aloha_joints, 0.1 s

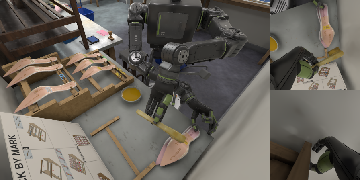R joints 61 -7 -94 64 -29 -39 20, 597 214 819, 98 -2 -21, 4 100 7, 40, tips 14 19 124, 23 74 126, 6 75 125, -10 40 66, -22 39 60. L joints 94 6 -83 58 -110 74 41, 694 -1 986, 91 -21 -37, 36 -6 93, 4, tips 15 -41 122, 21 -58 126, 4 -62 126, -14 -60 121, -28 -65 110. Torso joints 330. Base. Camera 924 -16 1387, -65 -16 -75, -23 97 -1
[1.641, 0.107, -1.445, 1.011, -1.922, 1.289, 0.720, 0.04, 0.015, -0.041, 0.122, 0.021, -0.058, 0.126, 0.004, -0.062, 0.126, -0.014, -0.060, 0.121, -0.028, -0.065, 0.110, 1.071, -0.130, -1.636, 1.113, -0.512, -0.673, 0.358, 0.42, 0.014, 0.019, 0.124, 0.023, 0.074, 0.126, 0.006, 0.075, 0.125, -0.010, 0.040, 0.066, -0.022, 0.039, 0.060, 0.330, 0.000, 0.000, 0.000]

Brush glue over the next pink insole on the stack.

[1.740, 0.053, -1.450, 0.976, -1.921, 1.419, 0.799, 0.00, 0.019, -0.060, 0.114, 0.020, -0.044, 0.120, 0.004, -0.062, 0.125, -0.014, -0.058, 0.121, -0.028, -0.065, 0.109, 1.062, -0.129, -1.634, 1.105, -0.522, -0.665, 0.375, 0.43, 0.026, 0.019, 0.125, 0.023, 0.074, 0.126, 0.006, 0.075, 0.125, -0.010, 0.040, 0.066, -0.021, 0.039, 0.060, 0.330, 0.000, 0.000, 0.000]
